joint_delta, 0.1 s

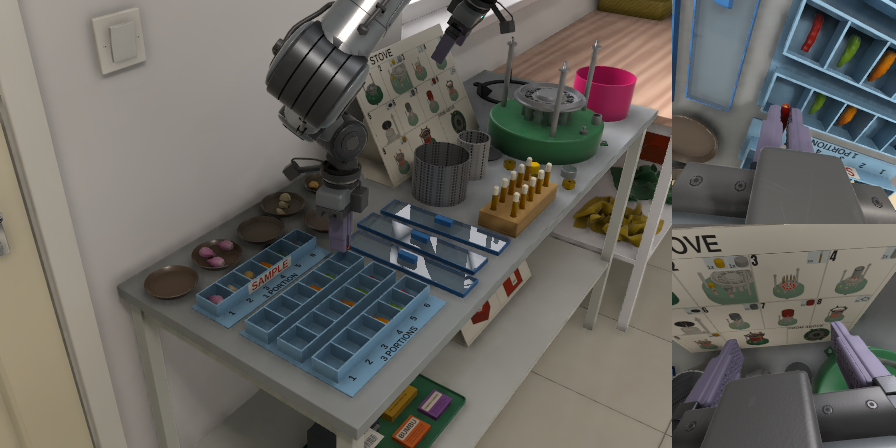R joints 6 64 -40 133 -53 -64 110, 349 -277 255, 48 -7 -87, 8 -99 12, 94. L joints 14 52 -64 103 -52 -46 -55, 249 262 60, 0 0 -100, -20 98 0, 9. Torso joints 627. Base. Camera -356 1075 739, 51 -67 -53, -80 -60 0

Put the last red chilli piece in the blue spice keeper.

R500500500500499500500500 L506507465503532500388499 B500500500
